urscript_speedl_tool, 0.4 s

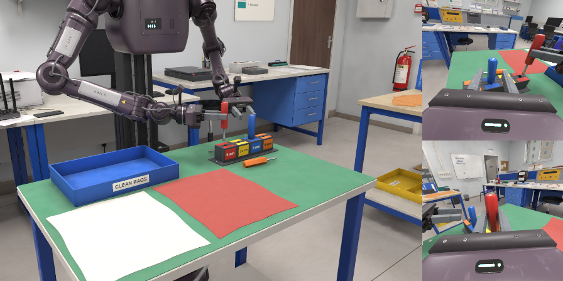R 43 305 1223, 100 1 -5, -5 0 -100, 25. L 132 334 1343, 29 21 -93, -95 0 -30, 42. Base. Camera 1264, 0 31 95, 100 -1 0

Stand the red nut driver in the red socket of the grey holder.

speedl(in_tool([-0.011, 0.000, 0.012, 0.01, 0.03, 0.01]), a=5) # right
rq_move(255) # right
speedl(in_tool([0.000, -0.001, 0.000, 0.00, 0.00, 0.00]), a=5) # left
rq_move(157) # left
set_base([0.000, 0.000, 0.000])
